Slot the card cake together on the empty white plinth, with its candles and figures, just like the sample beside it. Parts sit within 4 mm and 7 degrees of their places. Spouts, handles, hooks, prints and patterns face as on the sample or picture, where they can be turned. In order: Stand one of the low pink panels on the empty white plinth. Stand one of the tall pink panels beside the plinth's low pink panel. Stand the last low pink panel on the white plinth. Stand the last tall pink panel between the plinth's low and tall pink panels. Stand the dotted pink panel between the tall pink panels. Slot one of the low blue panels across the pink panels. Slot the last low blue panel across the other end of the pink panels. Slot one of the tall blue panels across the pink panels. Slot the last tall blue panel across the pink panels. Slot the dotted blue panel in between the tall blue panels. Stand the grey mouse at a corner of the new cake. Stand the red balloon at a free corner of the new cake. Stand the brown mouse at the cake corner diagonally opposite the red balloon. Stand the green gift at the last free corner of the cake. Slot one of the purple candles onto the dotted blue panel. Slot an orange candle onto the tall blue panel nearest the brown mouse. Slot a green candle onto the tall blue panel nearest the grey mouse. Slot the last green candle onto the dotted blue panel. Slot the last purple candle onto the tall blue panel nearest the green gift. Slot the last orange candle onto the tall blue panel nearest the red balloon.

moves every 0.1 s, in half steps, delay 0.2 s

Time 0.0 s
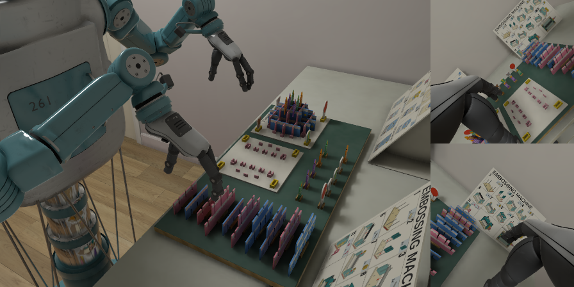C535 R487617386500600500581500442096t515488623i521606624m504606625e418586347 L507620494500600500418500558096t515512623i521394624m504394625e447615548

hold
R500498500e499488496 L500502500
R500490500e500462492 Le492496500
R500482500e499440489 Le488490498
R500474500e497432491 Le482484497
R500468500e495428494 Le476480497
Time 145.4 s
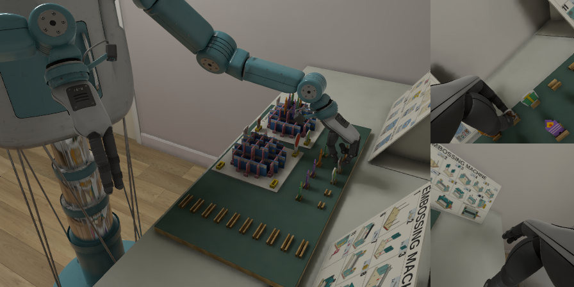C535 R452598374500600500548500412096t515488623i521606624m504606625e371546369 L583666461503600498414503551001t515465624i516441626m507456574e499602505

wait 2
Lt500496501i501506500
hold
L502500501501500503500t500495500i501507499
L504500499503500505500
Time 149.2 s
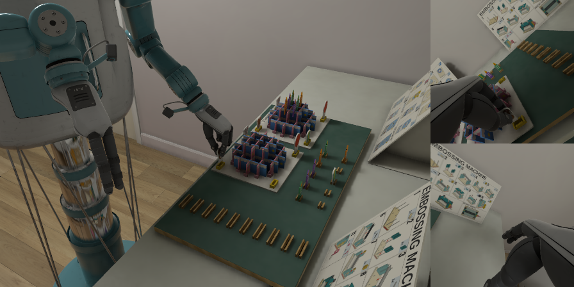C535 R452598374500600500548500412096t515488623i521606624m504606625e371546369 L500661468506600497411507544000t515460624i517447626m507455563e440605545

hold
L500502500499496502500e501500498
L502506501499488502500e506504495
L503510499499486502500e508506494
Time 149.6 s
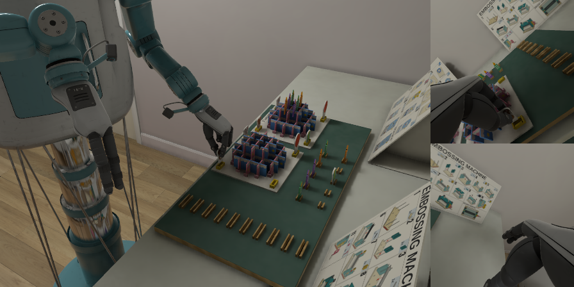C535 R452598374500600500548500412096t515488623i521606624m504606625e371546369 L500661468506600497411507544000t515460624i517447626m507455563e441605545

L500512500499490502500e506506495
L500512500t503490496e501502496
L500510500e499502497
L500510500e497502497
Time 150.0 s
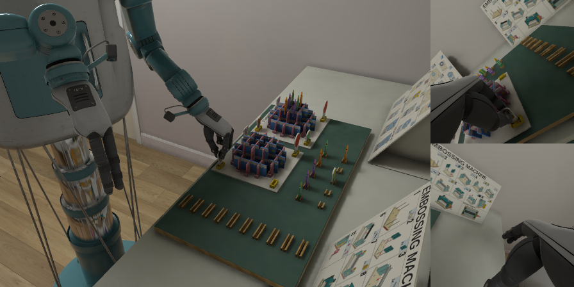C535 R452598374500600500548500412096t515488623i521606624m504606625e371546369 L500663468505600497407506537000t515460624i517447626m507455563e442606544

L500510500
L500512500
L499514502
L499512502
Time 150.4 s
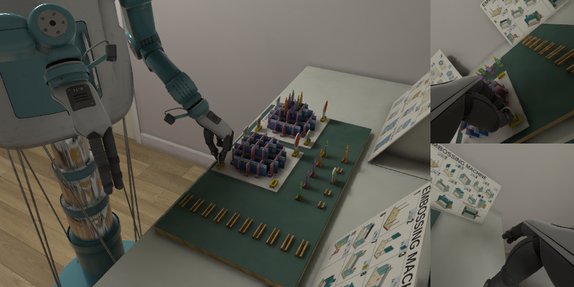C535 R452598374500600500548500412096t515488623i521606624m504606625e371546369 L500665468505600496407506537000t515460624i517447626m507455563e441606543

L499504502
L499500502
hold
hold
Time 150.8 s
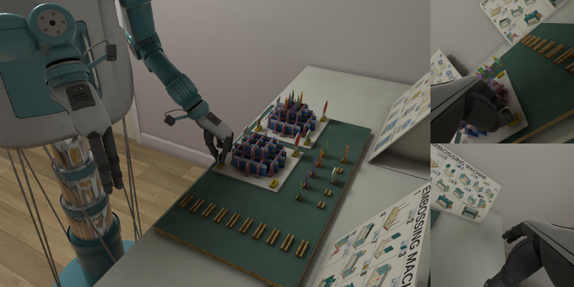C535 R452598374500600500548500412096t515488623i521606624m504606625e371546369 L500666468505600496407506537000t516460624i517447626m507455563e441606543

Lt502492498i501509497
Lt501496499i500504499
Lt500501500i500499500
hold
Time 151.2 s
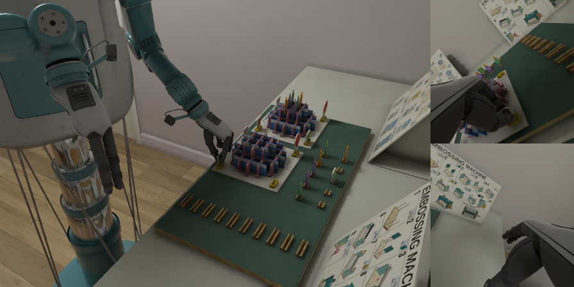C535 R452598374500600500548500412096t515488623i521606624m504606625e371546369 L500666468505600496407506537000t516460624i517447626m507455563e441606543

Lt500502500i500498500
Lt500502500i500498500
Lt500503500i500497500
hold
